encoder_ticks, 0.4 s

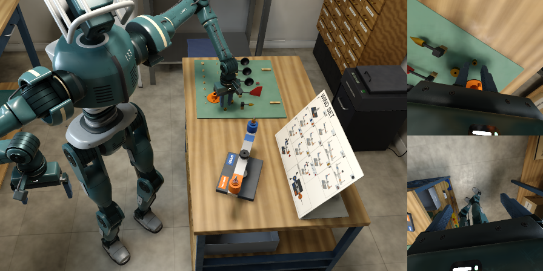R joints 136 102 -113 135 -80 112 -105, 257 -387 300, 0 -1 -100, -62 -78 1, 110. L joints 63 103 -103 116 76 -51 -12, 234 488 52, 1 0 -100, -49 -87 -1, 27. Torso joints 497. Base. Camera 931 -548 1182, -42 53 -74, 76 65 4
3593,3206,766,3585,1134,3322,858,110,2760,3218,873,3363,2911,1469,1907,27,497,0,0,2048

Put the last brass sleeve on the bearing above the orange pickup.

3593,3207,766,3585,1134,3322,858,110,2733,3172,839,3320,2888,1528,1928,27,497,0,0,2048
